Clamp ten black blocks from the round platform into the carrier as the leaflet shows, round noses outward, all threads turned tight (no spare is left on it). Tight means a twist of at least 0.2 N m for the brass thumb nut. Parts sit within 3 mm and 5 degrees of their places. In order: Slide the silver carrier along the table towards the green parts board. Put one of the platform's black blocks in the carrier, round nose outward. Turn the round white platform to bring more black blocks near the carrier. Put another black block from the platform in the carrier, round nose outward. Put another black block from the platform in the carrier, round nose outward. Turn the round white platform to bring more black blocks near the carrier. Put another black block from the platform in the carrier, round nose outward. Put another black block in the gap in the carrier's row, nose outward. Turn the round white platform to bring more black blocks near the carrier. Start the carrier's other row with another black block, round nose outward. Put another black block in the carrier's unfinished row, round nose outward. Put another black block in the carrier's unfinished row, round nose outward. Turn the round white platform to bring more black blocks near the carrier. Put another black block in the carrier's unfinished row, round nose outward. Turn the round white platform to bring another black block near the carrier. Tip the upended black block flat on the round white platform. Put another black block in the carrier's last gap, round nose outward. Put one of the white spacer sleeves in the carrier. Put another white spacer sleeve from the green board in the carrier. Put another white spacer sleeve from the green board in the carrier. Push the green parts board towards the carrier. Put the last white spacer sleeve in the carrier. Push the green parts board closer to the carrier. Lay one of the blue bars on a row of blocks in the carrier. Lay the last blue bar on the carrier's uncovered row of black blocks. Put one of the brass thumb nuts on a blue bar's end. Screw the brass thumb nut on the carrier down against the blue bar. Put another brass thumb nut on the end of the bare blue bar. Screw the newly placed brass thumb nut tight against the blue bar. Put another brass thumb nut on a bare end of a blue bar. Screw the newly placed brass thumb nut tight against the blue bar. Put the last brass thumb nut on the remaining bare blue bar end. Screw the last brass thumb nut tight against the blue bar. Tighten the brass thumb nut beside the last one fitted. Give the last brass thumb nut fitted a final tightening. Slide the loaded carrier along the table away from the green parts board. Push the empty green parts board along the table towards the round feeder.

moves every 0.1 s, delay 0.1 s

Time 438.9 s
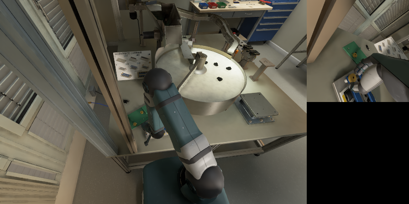C551 R488711349509599510436498577033t515523624i524570625m506571625e502571329

R499500499502495497500
hold
R500500500
hold
Ri500499500m500499500
R500504500t500511500i500488500m500488500
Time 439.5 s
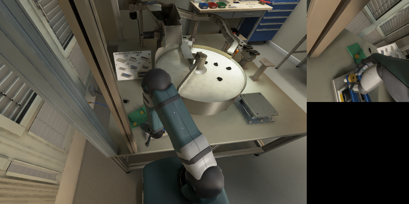C551 R488711350514598514430500571033t515523624i524570625m506571625e501571328

R499509500
R499509501t500511500i500494500m500493500
R499505501t501501499i500498499m500500499
Rt503516495i498492497m500494497
Rt505530488i497485495m499487494
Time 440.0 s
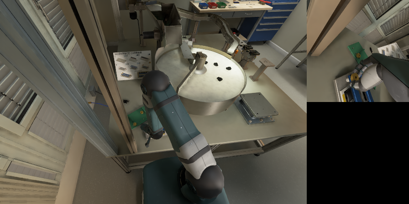C551 R487714350513598514430500571019t514528625i524562626m506562625e500574330

Rt506538483i497481493m499483492
Rt507537483
Rt508538482i497481492m500484492
hold
R500500501498504502500
R500499501495510505500t507536484i495482493m498485493
R500499501494514507500t507534485i496483494m497486494
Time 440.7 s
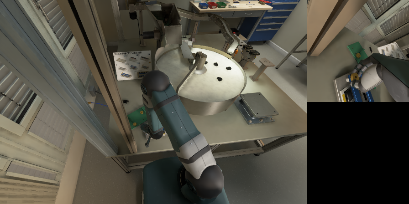C551 R488715350513598512431500573015t513530624i525560625m508560625e500574330

R501500502494515508500t508532486i496484494m498486494
R501499502494515508500t510531487i497486494m499487494
R501499502494516509500t511529489i497487495m500488495
R502500502495515509500t512527490i497488495m499488495
R502500502496513508500
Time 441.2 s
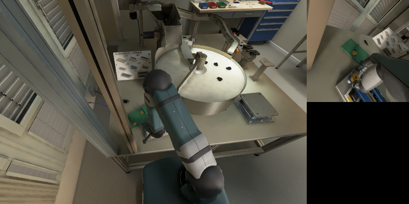C551 R487714350500600500452500588015t509530624i524559625m507561625e502574331

R501500501498509505500t514526491i497489496
R501500501t516526491
R501500501500502501500t517527490
hold
R500500500500500500500t518529489i497488495m499487494
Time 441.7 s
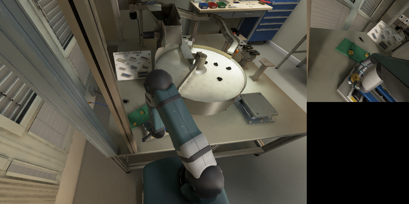C551 R488714350492600497463500593015t508530624i524559625m506561625e503574332

hold
hold
hold
hold
R501500500500500500500
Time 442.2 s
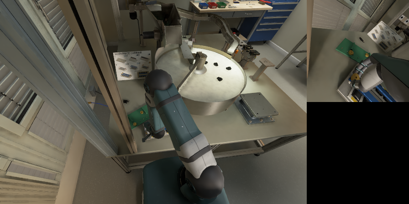C551 R487714350492600497463500593016t518530624i523559625m506562625e503574331

Rt505528489
hold
hold
R501500501t503519494i499492498m500491497
R501500502499502501500t501504499i500498499m500498499
Rt500498500i500502500m500501500
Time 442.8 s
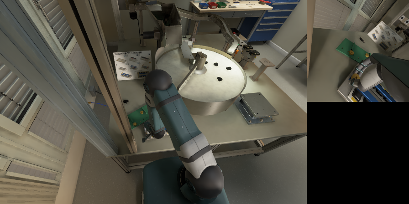C551 R487714350492600497462500593016t519530624i523559625m506562625e503574331

Rt501497500i500504500m500504500
Rt500495499i500507500m500507500
Rt498495500i500509500m500508500
Rt497496500i500506500m500504500
R501500500t497499500
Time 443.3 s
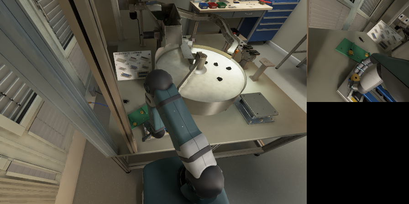C551 R488714350492600497464500593030t518523624i523568625m506570625e503574331

Ri501501500
Rm501500500
R501494501t499490500i501511500m501511500
R502485503500500499500i500511500
R501479509501499498500
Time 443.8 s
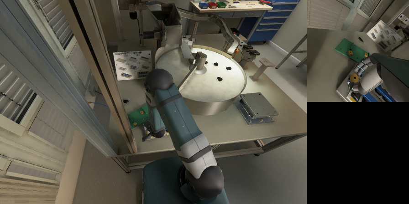C551 R488713350492600497464500593041t516519624i524575625m507575626e504573331

R498479518501499498500
R494484528501499498500
R490491539501498497500
R487498545
R485502548501499498500
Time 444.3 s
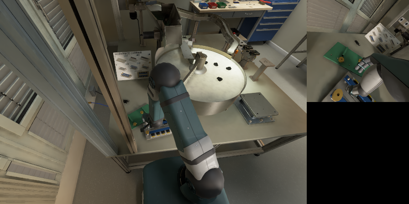C551 R485705364496600498461500592052t515513624i524580625m507581625e508565328

R485507548501499498500
R486511547501499498500
R486514546501499499500
R486515544501499499500
R488514537
